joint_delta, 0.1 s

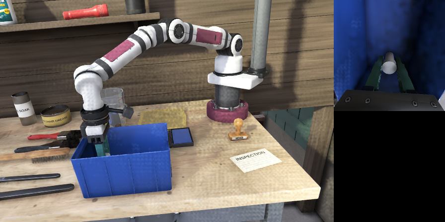R joints 7 69 44 -23 79 16, 558 -64 46, 1 0 -100, 71 71 0, 29. Camera 811 430 426, -66 -64 -40, -67 74 -8

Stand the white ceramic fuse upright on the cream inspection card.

R500503494498506498471
